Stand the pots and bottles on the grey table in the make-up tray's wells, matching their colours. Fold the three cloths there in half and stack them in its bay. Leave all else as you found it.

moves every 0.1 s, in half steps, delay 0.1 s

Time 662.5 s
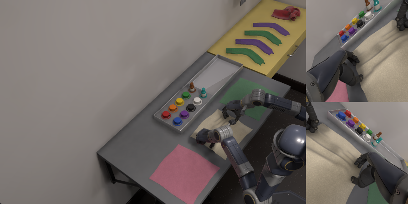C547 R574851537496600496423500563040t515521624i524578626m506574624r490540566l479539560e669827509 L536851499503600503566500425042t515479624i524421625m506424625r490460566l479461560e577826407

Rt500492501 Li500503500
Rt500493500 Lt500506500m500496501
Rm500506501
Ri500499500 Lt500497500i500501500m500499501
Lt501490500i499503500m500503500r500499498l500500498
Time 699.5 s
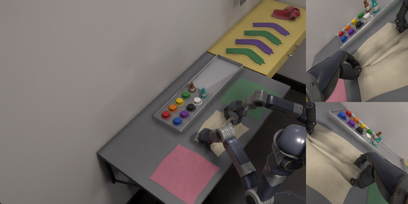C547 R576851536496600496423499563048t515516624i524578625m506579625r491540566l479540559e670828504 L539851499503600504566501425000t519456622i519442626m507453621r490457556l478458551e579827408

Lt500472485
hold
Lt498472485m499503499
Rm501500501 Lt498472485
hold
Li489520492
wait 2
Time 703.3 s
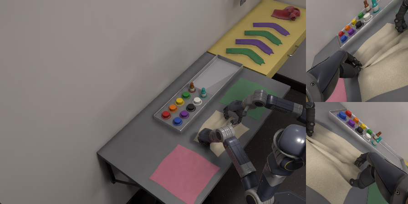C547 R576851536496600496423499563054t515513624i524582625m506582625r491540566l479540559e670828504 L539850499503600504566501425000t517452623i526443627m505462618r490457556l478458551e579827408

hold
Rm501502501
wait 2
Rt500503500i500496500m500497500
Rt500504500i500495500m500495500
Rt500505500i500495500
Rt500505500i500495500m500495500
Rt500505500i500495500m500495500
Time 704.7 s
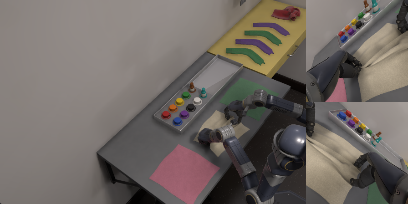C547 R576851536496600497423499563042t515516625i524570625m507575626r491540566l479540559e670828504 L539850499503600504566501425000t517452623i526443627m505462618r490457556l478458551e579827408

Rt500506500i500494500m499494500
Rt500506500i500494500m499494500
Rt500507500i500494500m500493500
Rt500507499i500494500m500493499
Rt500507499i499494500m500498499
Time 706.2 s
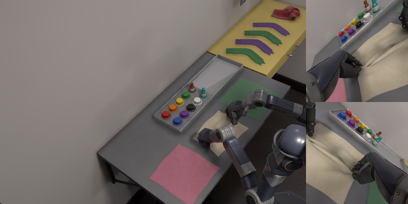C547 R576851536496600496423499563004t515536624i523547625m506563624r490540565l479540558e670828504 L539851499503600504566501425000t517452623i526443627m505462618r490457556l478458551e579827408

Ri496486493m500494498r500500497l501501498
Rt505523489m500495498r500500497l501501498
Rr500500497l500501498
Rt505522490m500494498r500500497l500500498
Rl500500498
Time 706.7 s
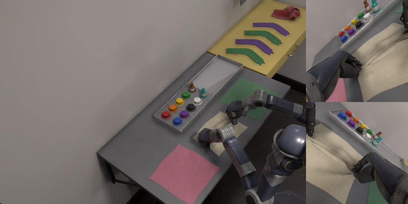C547 R576851536496600496423499563000t513542622i524547625m506557622r491540560l479541554e670828504 L539850499503600504566501425000t517452623i526443627m505462618r490457556l478458551e579827408

Rr500501498l500500498
Rt505522490l500501498
hold
Rr499501499
R502498500 L501500498
R502496500r499501499 L501498498
R502490500r500501499 L501492498
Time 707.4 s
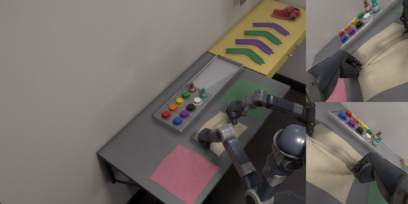C547 R576850536496600496423499563000t513542622i524547625m506556623r490541557l478542551e670828504 L539850499503600504566501425000t517452623i526443627m505462618r490457556l478458551e579827408

R502484500r500502499 L501486498
R502480500i495487494 L502480500
R502476500 L502476500
R502474500t505521490m499493497 L502474500
R501474498 L502474500
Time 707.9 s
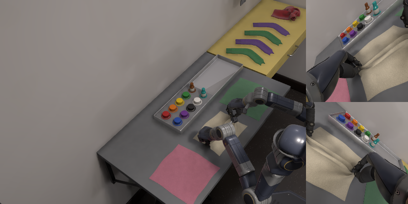C547 R576846536496600496423499563000t512543622i523546624m506557623r490543556l478542551e669828507 L539846499503600504566501425000t517452623i526443627m505462618r490457556l478458551e576826408

R501480498 L500478498
R502484500 L500482498
R500488500 L502488500
R502492500 L502492500
R502496500
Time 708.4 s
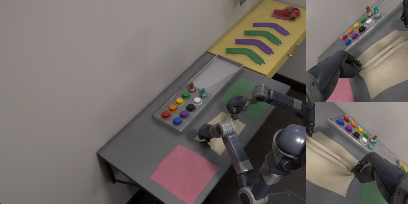C547 R576841536496600496423499563000t512543622i523546624m505556623r490543556l478542551e667827511 L539841499503600504566501425000t517452623i526443627m505462618r490457556l478458551e573825409

hold
hold
R502496500 L501496498
R502492500 L501492498
R501486498 L502486500
R501482498 L502482500
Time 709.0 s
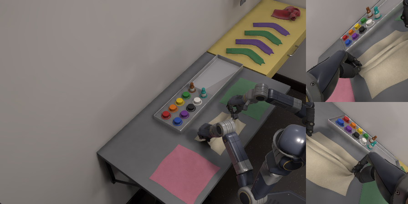C547 R576840536496600496423499563000t512543622i523546624m505556623r490543556l478542551e667826512 L539840498503600504566501425000t517452623i526443627m505462618r490457556l478458551e572825409

R502478500 L502478500
R502472500 L502472500
R501464498 L501464498
R501460498 L501460498
R502456500e481482542 L502456500
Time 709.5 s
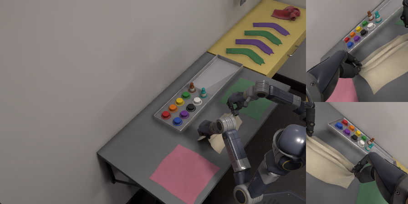C547 R576833536496600496423499563000t512543622i523546624m505556623r490543556l478542551e665825517 L539833499503600504566501425000t517452623i526443627m505462618r490457556l478458551e567823411

R502454500 L502454500
R502456500 L501456498e462478513
R501458498 L501458498
R501462498 L501462498
R502468500 L502468500
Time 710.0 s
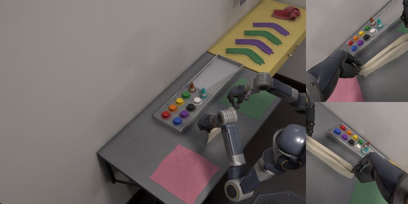C547 R576822536496600497423499563000t512543622i523546624m505556623r490543556l478542551e659820527 L539822498503600504566501425000t517452623i526443627m505462618r490457556l478458551e558818415

R502474500 L502476500
R502480500 L502480500
R501486498 L502486500
R501490498 L501490498
L501494498
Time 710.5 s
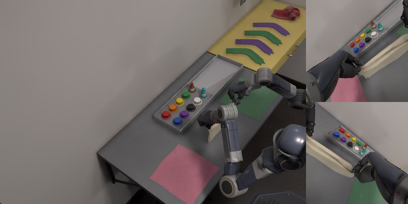C547 R576815536496600496423499563000t512543622i523546624m505556623r490543556l478542551e655817531 L539815499503600504566501425000t517452623i526443627m505462618r490457556l478458551e554815417

hold
hold
hold
hold
hold
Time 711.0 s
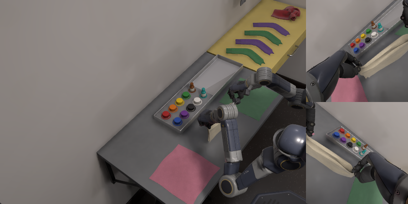C547 R576815536496600496423499563000t512543622i523546624m505556623r490543556l478542551e655817532 L539815499503600504566501425000t517452623i526443627m505462618r490457556l478458551e554815418

hold
hold
B501499500
B503493500
B505483500
B509473500
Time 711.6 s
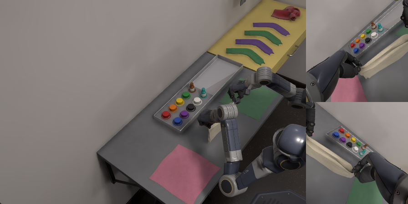C547 R576815537496600497423499563000t512543622i523546624m505556623r490543556l478542551e655817533 L539815500503600504566501425000t517452623i526443627m505462618r490457556l478458551e554815419

B512465500
B515457499
B517450499
B519445500
B521441500
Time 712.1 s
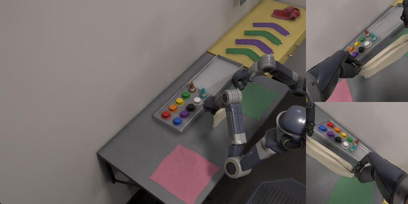C547 R586815560496600496423499564000t512543622i523546624m505556623r490543556l478542551e664817553 L549815523503600504566501425000t517452623i526443627m505462618r490457556l478458551e562815439

B522438500
B522437500
B521438499
B520440499
B520443500
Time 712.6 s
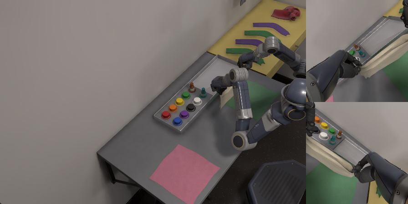C547 R600815594496600496423499564000t512543622i523546624m505556623r490543556l478542551e677817586 L562815557503600504566501425000t517452623i526443627m505462618r490457556l478458551e576815473

B518448500
B516455500
B513462500
B510470500
B507480500
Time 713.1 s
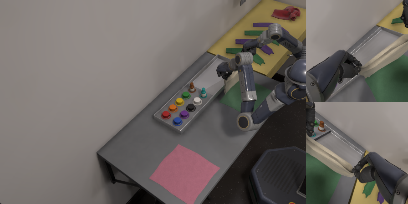C547 R610815619496600496423499564000t512543622i523546624m505556623r490543556l478542551e688817613 L573815582503600503566501425000t517452623i526443627m505462618r490457556l478458551e586815499

B504490500
hold
hold
hold
hold
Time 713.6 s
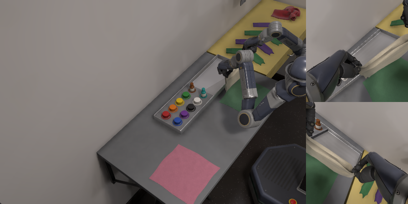C547 R611815622496600497423499564000t512543622i523546624m505556623r490543556l478542551e690817618 L574815585503600504566501425000t517452623i526443627m505462618r490457556l478458551e589815505

hold
hold
hold
R501498498
hold
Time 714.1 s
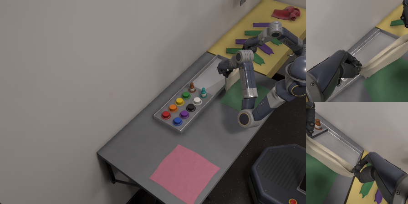C547 R611815623496600496423499564000t512543622i523546624m505556623r490543556l478542551e690817618 L574815586503600504566501425000t517452623i526443627m505462618r490457556l478458551e588815505

hold
hold
R500502500 L500502500
R498504500 L500504500
R499504502 L500504500
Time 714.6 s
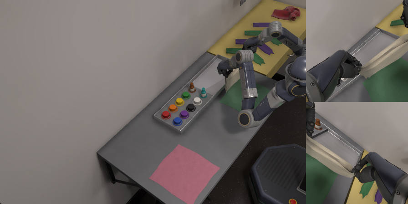C547 R611815623496600496423499564000t512543622i523546624m505556623r490543556l478542551e690817618 L574815586503600504566501425000t517452623i526443627m505462618r490457556l478458551e589815505

R499504502 L499504502
R497506503500498500500 L499506502500498500500
R495506505 L499506502
R495508505 L497508503
R495508505 L495510503500498500500
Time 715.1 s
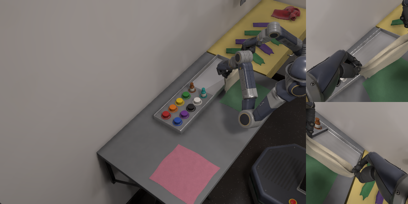C547 R610817624496600496422499563000t512543622i523546624m505556623r490543556l478542551e691817618 L573817587503600504566501425000t517452623i526443627m505462618r490457556l478458551e589815505

R493510506500498500500 L495510503
R492512508 L495510505
R490514511 L493514506500498500500
R488516511500498500500 L492516508
R487518514 L492518508500498500500
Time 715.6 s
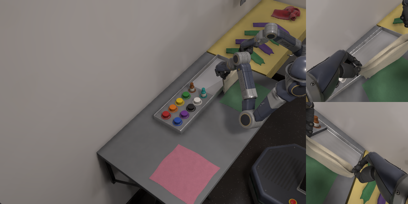C547 R607821627497600496422500562000t512543622i523546624m505556623r490543556l478542551e691817617 L571821589503600504568500426000t517452623i526443627m505462618r490457556l478458551e590816504

R485518514500498500500 L490518509500496500500
R483518514500496500500 L488518511
R480520517 L486520512500496500500
R478520520500498500500 L483520514
R478518520500498498500 L480518517500498498500
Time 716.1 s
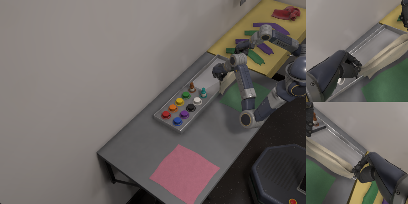C547 R602826631497600496420501560000t512543622i523546624m505556623r490543556l478542551e691817618 L567826592504600503570500428000t517452623i526443627m505462618r490457556l478458551e591817505

R476518520497500497500 L478516518497500497500
R474516521495500495500 L474516521497500495500
R475514523495500495500 L473514523497500495500
R473514523497500497500 L473514523495500495500
R473514523497500497500 L473514523495500495500
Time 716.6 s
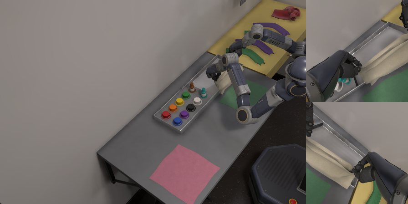C547 R595831638502600492420506559000t512543622i523546624m505556623r490543556l478542551e686814621 L560831598508600500570494429000t517452623i526443627m505462618r490457556l478458551e587814509

R473514525495500495500e474474521 L473514523497500495500
R475514525495500495500e474474521 L475514523497500495500
R475516523497500495500 L475516523497500495500
R476518520497502495500 L476518520497500497500
R478518518497502497500 L478516518497500497500
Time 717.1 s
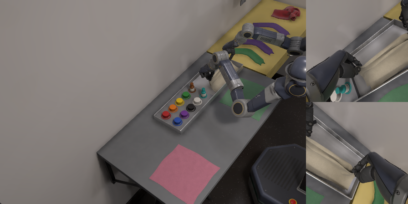C547 R587836644507599487420513559000t512543622i523546624m505556623r490543556l478542551e679808626 L552836605514599495569487429000t517452623i526443627m505462618r490457556l478458551e583808516

R480516517497500497500 L480516517497500497500
R482516517497500497500 L480516517497500497500e485476522
R482516517497500497500 L481516515497498497500
R483516514497500497500 L484516512497498497500
R486512512498500499500 L487514514497500497500
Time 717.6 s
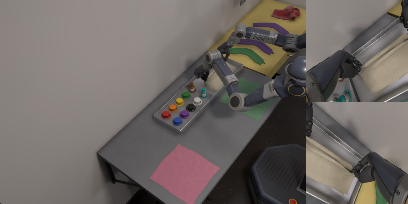C547 R581841649512598484421519558000t512543622i523546624m505556623r490543556l478542551e672803627 L547841609518598492569482430000t517452623i526443627m505462618r490457556l478458551e580803521

R488512511498500499500 L486512512
R488510511498500499500 L488510509498500499500
R490510509498500499500 L489510507
R492508508500500498500 L492508508500500498500
R493508506500500498500 L493506506500500498500
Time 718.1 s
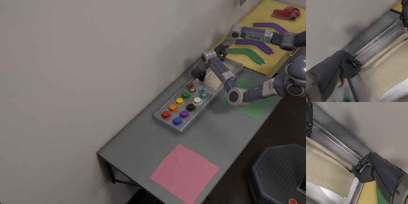C547 R578845653514597481421522558000t512543622i523546624m505556623r490543556l478542551e668800628 L543845613520597489568478430000t517452623i526443627m505462618r490457556l478458551e579799526

R495506503 L495506503
R497504505 L497506505498500499500
R497504503500500498500 L497504503
R497504503 L497502503
R499502502 L497502503
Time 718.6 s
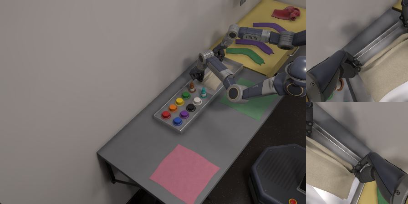C547 R576847654515597480422524557000t512543622i523546624m505556623r490543556l478542551e665797627 L541846614522597488568476431000t517452623i526443627m505462618r490457556l478458551e579797530

R499502502 L498502500
hold
hold
hold
L500500500
R500502502498500499500 L500500500500500498500
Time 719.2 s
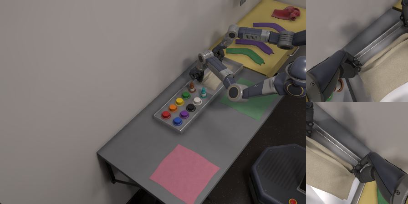C547 R575847654515597481422524558000t512543622i523545624m505556623r490543556l478542551e664797627 L541847614522597488568476431000t517452623i526443627m505462618r490457556l478458551e579796530

Rt505513495i499496498m500498499r500499502l500500501 Lt501482490i495517493m500495502r500501502l500501501
Rt504498500i501509502m501504501r500499504l501498505 Lt499503499i497503497m501482506r500502506l501501502
Rt503487502i501518502m501509502r500497507 Lt498518502i499492499m501476507r500502505l501502507
Rt504485502i501519502m501511502r500498508l501498506 Lt498522502i499490499m501479506r500502507
Rt503486502i500517499m501513503r500499505l500499504 Lt498525503i498494498m501479506r500501505l500501505
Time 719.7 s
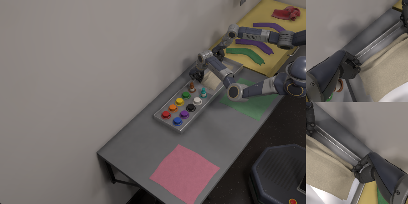C547 R575847654515597480422524558000t513540622i523552626m506555623r490541560l479540555e663797627 L541847615523597487568475431000t517453621i525439627m505454619r490459561l478460554e579796531

Rt501494501i500508499m501515504r500500502l500500503 Lt499511501m501480504
Ri500502500m501515504r500500501 Lt500501500i497502497m502481503r500500502l500500501
Rt499501500i500499500m501515503r500500501l500500501 Li497504498m502480504l501500501
R497502503m501514503 L496502501i498505498m502482503
R496500501t500499500i500501500m501515502 L497500503t500501500i498504499m502480503
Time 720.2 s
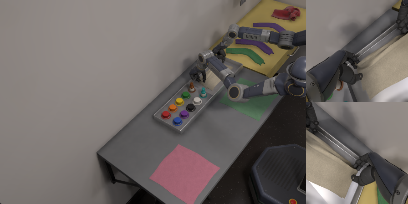C547 R576847654515597480422524558022t515527624i524566626m506562625r490540565l479539559e663796627 L541846614522597488568476431024t515473624i524430625m506438623r490460566l478461559e579796530

R496496501i500502500m501513502 L497496503i498504499m502482503
R498492500t500496500i500504500m500513500 L497492503t500504500i499500500m501480502
R498488500t500496500i500504500m500511500 L497488503m501482501
R500484502t500496500i500504500m500510500 L496484501t500506500i500495500m501480500
R500480500t500494500i500505500m500511500 L498480500t500505500i500494501m500481500
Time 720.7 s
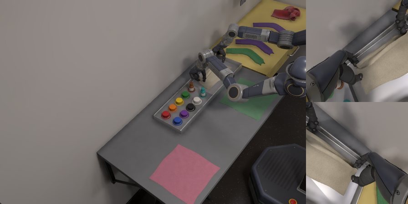C547 R575845654516597480422525557032t515525624i524569625m507575626r490540566l479539560e663796627 L541845614522597488568476431031t515476624i523431624m507427625r490460566l479461559e578796530

R502476500i500505500 L498478500t500506500i500492501m500483500
R504472499t500492500i500508500m499510499 L500472498t500507500i500490500m500482499
R505470497t500495500i500505500m500501499 L503470495t500506500i500493500m500490499
R506468492t500491500i500509500m500500499 L509468494t500509500i501493500m499498500
R510466491t500494500i500505500m500496500 L510466491t500508500i501495501m499507501
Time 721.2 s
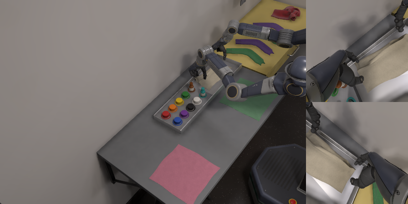C547 R576839654516597480422525557052t515516624i524578625m506588625r490540566l479539560e663795629 L541839614522597487568475431057t515484624i523419625m507405625r490460566l479461559e577795530

R510468491t500491500i500508500m500502501 L510468489t500508500i501495500
R510472491 L510472491
R509476494t500496500m500502500e504492509 L509476494t500502500i500498500m500502500
R509480494 L509480494
L505488495
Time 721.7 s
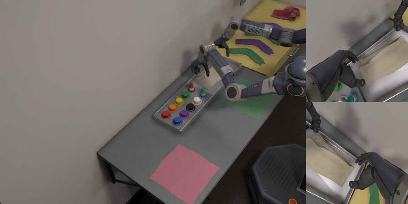C547 R578831652516597480422525557066t515507624i524587626m506587626r490540566l479539560e665794630 L543831612522597488568475431066t515494624i524413625m506412626r490460566l479461559e576794529

R503496495
L501498498
hold
hold
B499500500
B492503500
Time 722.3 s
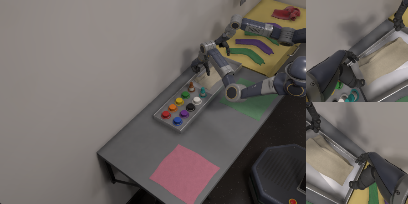C547 R578830652516597480422525557066t515506624i524587626m506587625r490540566l479539560e665794631 L544830612523597487568475431066t515494624i524412625m506412625r490460566l479461559e576794529

B478509500
B464514500
B455517500
B452519500
B455518499
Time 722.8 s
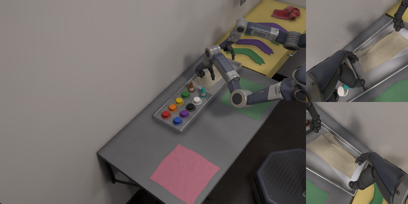C547 R585830639516597479422525557066t515506624i524587626m506587625r490540566l479539560e673794618 L551829599522597487568475431066t515494624i524412625m506412625r490460566l479461559e583794515

R497504505 B463515499
B476509500
hold
hold
hold
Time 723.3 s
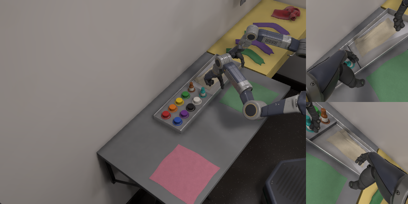C547 R594829622516597480422525557066t515506624i524587626m506587625r490540566l479539560e680794602 L559829582522597488568476431066t515494624i524413625m506412625r490460566l479461559e591794500

hold
L506494492500500502500
hold
hold
hold
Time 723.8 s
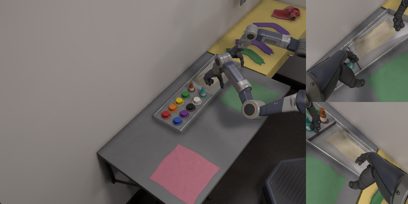C547 R594829623516597480422525557066t515506624i524587626m506587625r490540566l479539560e681794602 L559829583522597487568476431066t515494624i524413625m506412625r490460566l479461559e591794500

hold
hold
R507498494t500498500i500502500m500502500 L507498494t500502500i500498500m500499500
R514498488502500501500 L514498488502500501500
R517500484503498503500m500502500 L518500483503500503500
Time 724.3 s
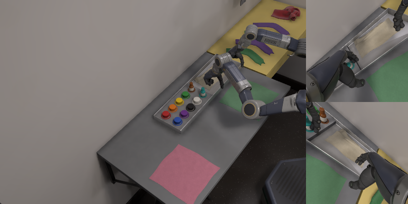C547 R594830623516597479422525557067t515506624i524587626m506587625r490540566l479539560e681794602 L559830583522597487568475431066t515494624i524412626m506412625r490460566l479461559e591795500

R522500480503498505500 L524500480503500505500m500499500
R530502472506498507500 L531502474506500507500
R536502464506498507500 L539502468506502507500
R543504456508498508500 L548504459506502509500
R550506451509496510500 L554506454508502508500
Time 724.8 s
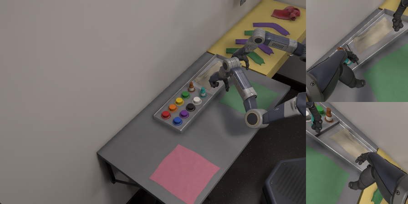C547 R600830617511598484420518557070t515504624i524589626m506589625r490540566l479539560e689803600 L566830577517598492568482429069t515495624i524411625m506411625r490460566l479461559e594803491

R555510447509496510500 L560512450509502510500
R555516447509496510500e562550460 L560516450509502512500e550550442
R554522450509496510500e562548452 L558522453509502510500
R548526453509496510500e557546441 L551526457508500508500
R538530462506498507500 L543530465505500505500
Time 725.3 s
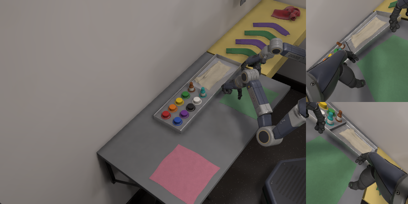C547 R614834603501600493417504555070t515504624i524589626m506589625r490540566l479539560e706817589 L581834565506600501568496427069t515495624i524411625m506411625r490460566l479461559e608818476

R530532472 L533532473
R520530483500500500500 L522530482
R514524488 L516526488500500500500
R510518491 L510520489
R506512492 L507512494
